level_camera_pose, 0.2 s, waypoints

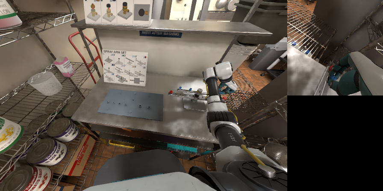R 555 503 468, 2 100 4, 99 -1 -17, 6, tips 16 35 124, 23 55 125, 6 56 125, -10 43 56, -22 42 51. Base. Camera 1525, 0 76 66, 100 0 0
R639626367502600504599499483006t500500500i500500500m500500500r500500500l500500500 B500500500

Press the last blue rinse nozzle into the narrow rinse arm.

R639626367496600505598505483000t503515495i498489496m500493497l501500500
